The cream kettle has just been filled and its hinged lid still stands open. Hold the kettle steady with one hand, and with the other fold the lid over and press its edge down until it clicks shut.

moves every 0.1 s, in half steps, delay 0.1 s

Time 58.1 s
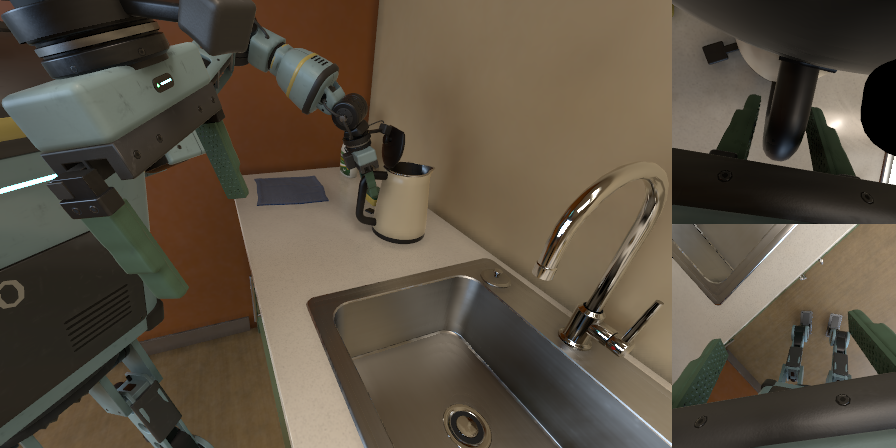C529 R476536305523596514487517402110e428489229 L528584446533594508522500402042e443496454

L500500500500500500460
L500500500500500500460
hold
hold
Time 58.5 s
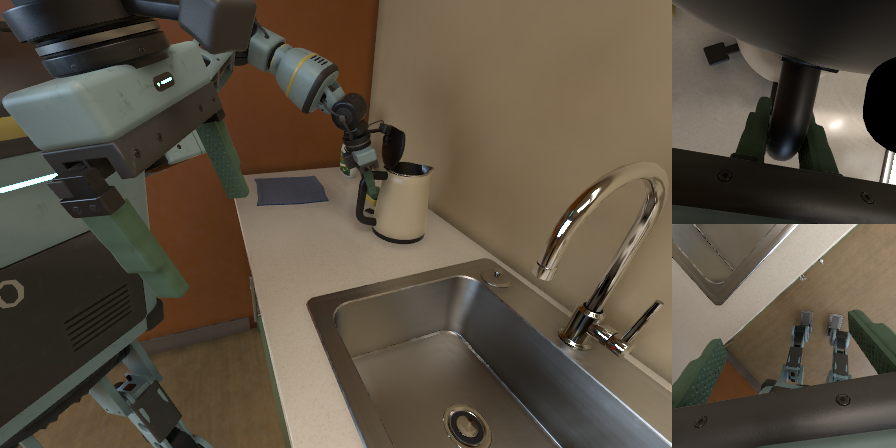C529 R476536305523596514487517402110e429489229 L528584446533594508522500402023e443496454

hold
R508512509503494493500 L496500491500496500500
R517526518507488488500 L488500479500492500500
R523538523509482484500 L481498465502486499500
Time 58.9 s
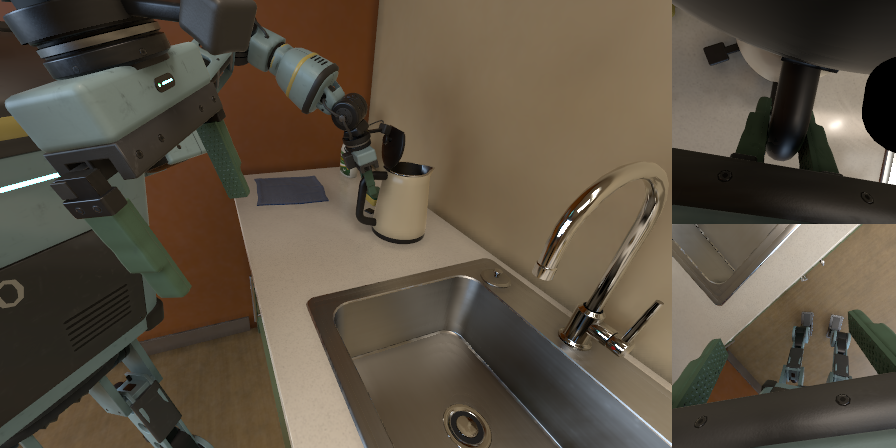C529 R476536305524596514487517402110e429489229 L528584446533594508523500403023e443496454

R525542526510478479500 L476498454502482499500
R526544531510476476500 L473498446502480499500
R527546535511476478497 L469498441500478500500
R524548539511476478500 L468498439500476500500
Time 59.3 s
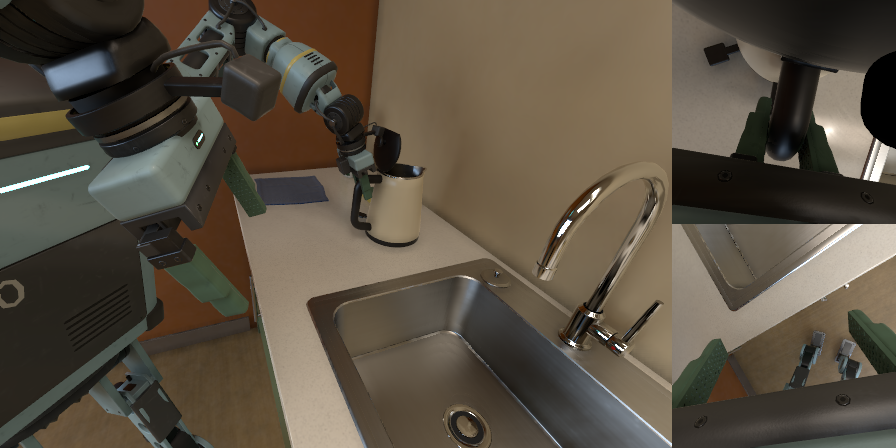C529 R482546312535590525507524403110e433496227 L523584437532594513537500407024e444490450

R522548539510476476493e519534499 L469498441500476500500
R519546538510474476500e517534500 L471496440500476500500
R515544540510474476493 L471496440500476500500
R515546543511476478500 L474496440502476499500
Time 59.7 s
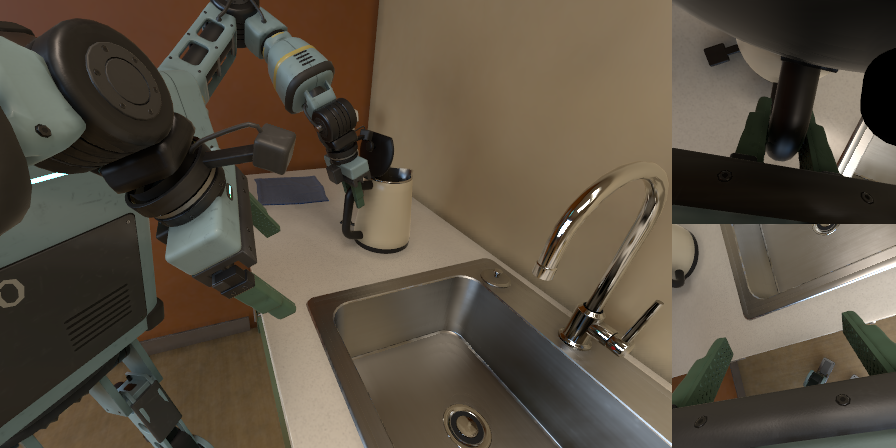C529 R487556321544581539530528409100e437504226 L516584424529594519555500416024e447487446

R513546544511476478493 L473496443502474499500e531492481
R511544544510474476500 L473496443500474500500e532494480
R509542542510474476493 L474496445500474500500e535498481
R507542546510476476500 L476496444499474498500e537498477
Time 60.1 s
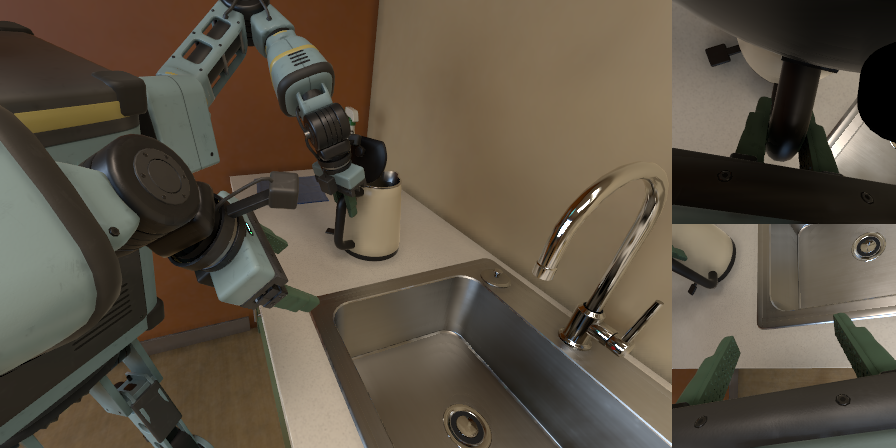C529 R490566330548569554551528419086e442515228 L510585412524594525570501429024e455486442

R507542549510476476493 L477496445499474498500
R504540548511476478500 L478494447499474498500
R504540548511476478493 L478494447499474498500
R502540549510474476500 L479494449499472498500
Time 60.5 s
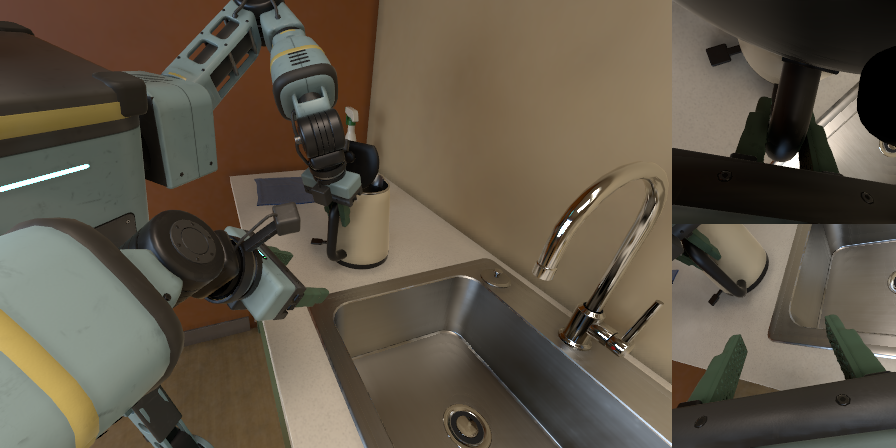C529 R491574340548558566568523430072e447530230 L506585401520594528581501442024e464485437

R500538549510474476500 L481496450500472500500e540498466
R500536549510476476500 L482496456500474500500e535500469
R499536552511476478500e505570528 L484496462499480498500e529504478
R498532550510476479500e503566532 L488496472499484498500e519510489
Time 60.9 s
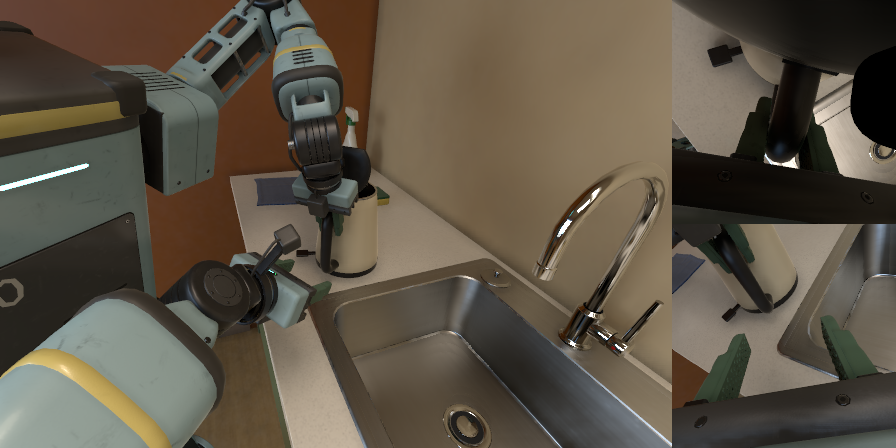C529 R492584352542543580585513449065e449544235 L501585389513594532592501461024e472485428

R498528547508478480500e503556532 L491496480499488498500e514510495
R503520539506484484500e501538530 Le506506498
R501514530507488488500e503522525 L498496497
R500506517503492493500e502510513
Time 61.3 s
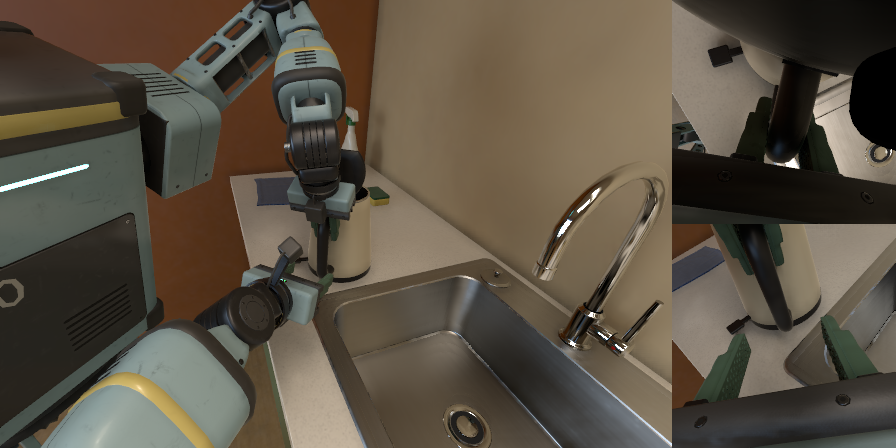C529 R492590362534532588593503464065e450556242 L499585385510594533595501469024e476486426

Re501506504
hold
hold
L500500500500500500500
